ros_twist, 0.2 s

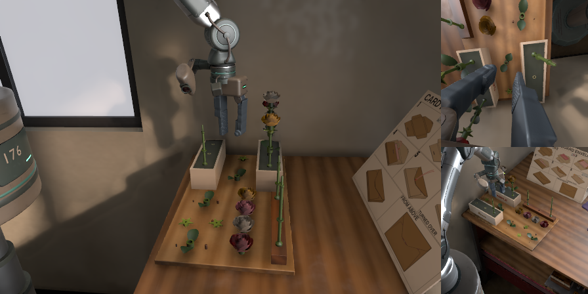R 660 132 986, 1 -1 -100, -84 55 -1, 35. Base. Camera 630 -675 1302, 2 91 -41, 100 -3 -4

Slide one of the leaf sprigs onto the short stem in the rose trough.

twist: {linear: {x: 0.048, y: 0.013, z: -0.146}, angular: {x: 0.02, y: 0.01, z: -0.67}}
gripper: {position: 0.035}
cmd_vel: {linear: {x: 0.000, y: 0.000}, angular: {z: 0.00}}
